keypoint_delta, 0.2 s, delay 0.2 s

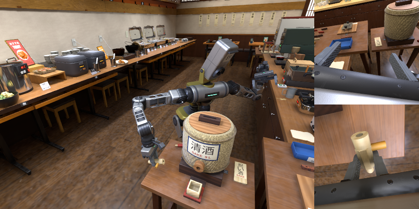R -29 673 654, 21 98 -4, -39 5 -92, 28. L 688 389 1019, -38 30 -88, -80 37 47, 110. Base. Camera 1446, -1 45 89, 100 3 0

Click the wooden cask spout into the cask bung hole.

R482499513544480459561482514 L500500500 B500500500
